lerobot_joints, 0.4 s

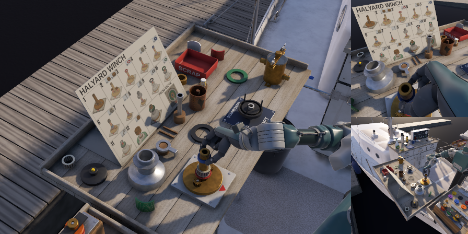R joints 47 46 -48 132 32 -80 105, 517 -46 129, 26 61 -75, 91 -42 -2, 23, tips 15 19 124, 15 69 125, 6 44 65, -10 43 58, -21 42 52. Torso joints 662. Base. Camera 7 580 1094, 50 -49 -71, -69 -72 1
{"j1.pos": 46.5, "j2.pos": 46.0, "j3.pos": -47.5, "j4.pos": 131.6, "j5.pos": 32.0, "j6.pos": -79.9, "j7.pos": 104.9, "grip.pos": 24, "thumb_x.pos": 15.4, "thumb_y.pos": 19.1, "thumb_z.pos": 124.3, "index_x.pos": 15.3, "index_y.pos": 69.4, "index_z.pos": 125.2, "middle_x.pos": 6.4, "middle_y.pos": 44.3, "middle_z.pos": 64.9, "ring_x.pos": -9.9, "ring_y.pos": 42.6, "ring_z.pos": 58.1, "little_x.pos": -21.4, "little_y.pos": 41.6, "little_z.pos": 52.1, "t1.pos": 661.8, "forward.pos": 0.0, "left.pos": 0.0, "turn_left.pos": 0.0}

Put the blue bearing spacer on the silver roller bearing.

{"j1.pos": 41.4, "j2.pos": 46.5, "j3.pos": -49.1, "j4.pos": 130.6, "j5.pos": 26.7, "j6.pos": -75.4, "j7.pos": 105.2, "grip.pos": 8, "thumb_x.pos": 15.6, "thumb_y.pos": 26.2, "thumb_z.pos": 123.3, "index_x.pos": 16.0, "index_y.pos": 62.4, "index_z.pos": 124.5, "middle_x.pos": 6.4, "middle_y.pos": 44.3, "middle_z.pos": 64.4, "ring_x.pos": -9.9, "ring_y.pos": 42.6, "ring_z.pos": 58.2, "little_x.pos": -21.0, "little_y.pos": 41.6, "little_z.pos": 52.0, "t1.pos": 661.8, "forward.pos": 0.0, "left.pos": 0.0, "turn_left.pos": 0.0}
